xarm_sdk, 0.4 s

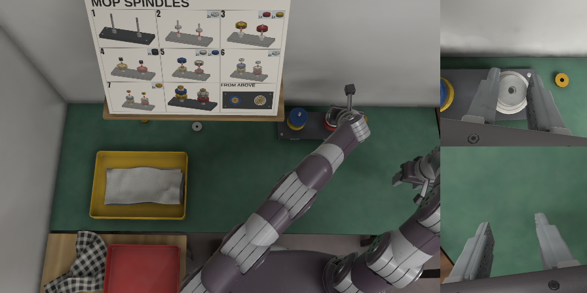R 318 -419 131, -1 0 -100, 26 96 0, 49. L 563 -264 141, 59 -16 -79, -26 -96 -1, 33. Base. Camera 79 144 1287, 32 -2 -95, -8 -100 -1
right.set_servo_cartesian([318.3, -419.5, 131.5, 179.9, -0.4, 164.7])
right.set_gripper_position(446)
left.set_servo_cartesian([563.3, -263.6, 140.6, -179.6, -37.6, -15.6])
left.set_gripper_position(297)
base.move(0.0, 0.0, 0.0)

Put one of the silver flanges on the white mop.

right.set_servo_cartesian([318.5, -419.4, 131.4, 179.9, -0.4, 164.7])
left.set_servo_cartesian([564.0, -263.8, 135.0, -179.6, -37.6, -15.6])
left.set_gripper_position(4)
base.move(0.0, -0.1, 0.0)
